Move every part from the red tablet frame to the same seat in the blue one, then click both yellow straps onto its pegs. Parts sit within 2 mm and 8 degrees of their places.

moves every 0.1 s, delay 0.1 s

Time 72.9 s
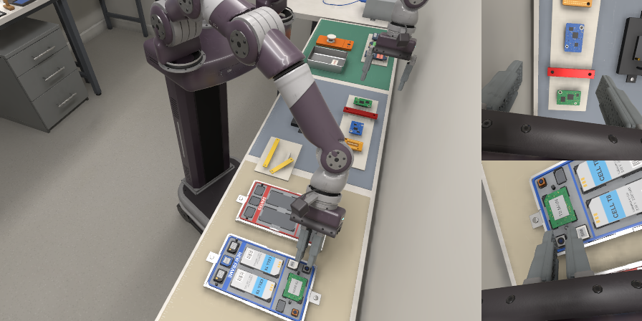C548 R530663327479581446415512551015e505575401 L599639449489597478413501549094e568530489

R503501535493492511500
R502505529494492510500
R501508520495494508500
R500508511497496505500
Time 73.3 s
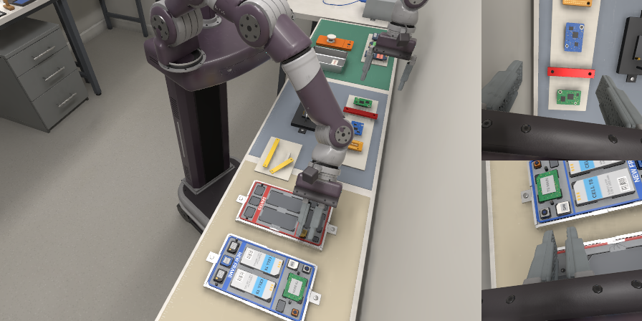C548 R532663341473571434408501538015e510574412 L599639449489597478413501549094e568530489

R500506505
R499502501
hold
hold
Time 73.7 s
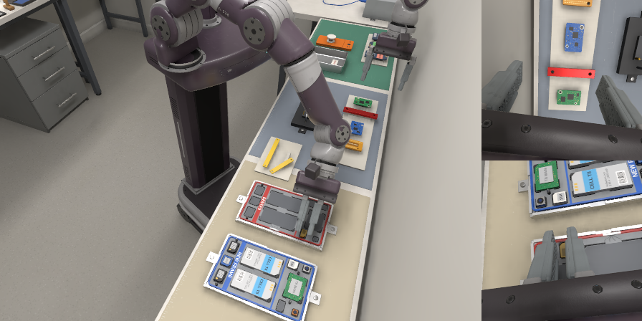C548 R532665343473569433407499536015e510575413 L599639449489597478413501549094e568530489

hold
R499502501500501500503
R499505501500502500500
R499506501
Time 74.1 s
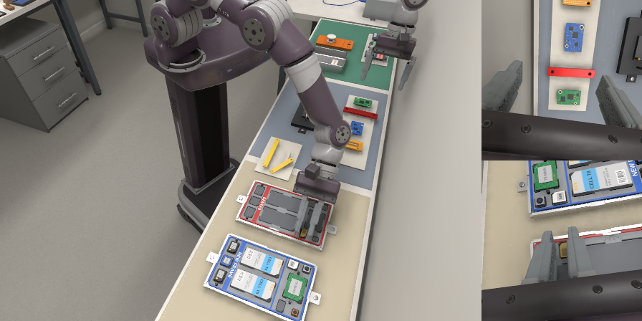C548 R532667343472569433407499538018e511577412 L599639449489597478413501549094e568530489

R500505501
R500504501
R499503500
hold
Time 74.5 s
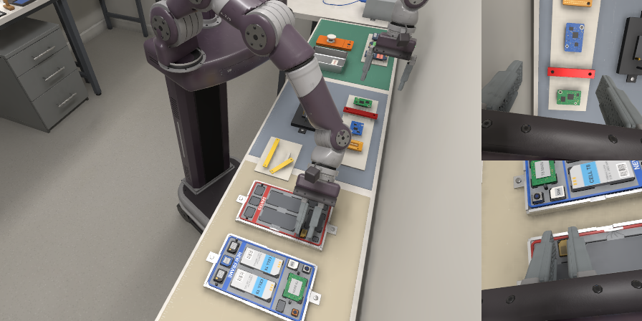C548 R532668343472569433408499538018e511578412 L599639449489597478413501549094e568530489

hold
R499499501
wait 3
R499499500500500499491
hold
